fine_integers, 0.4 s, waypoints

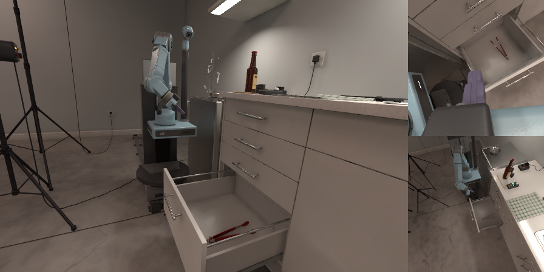R 506 -7 613, 22 69 -69, 93 -35 -6, 0. Camera 1413 -293 738, -88 40 -25, 41 91 5
50580,-709,61284,-20765,-13985,-8451,0

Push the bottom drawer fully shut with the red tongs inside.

51934,-7117,48023,-18858,-15099,-8451,41
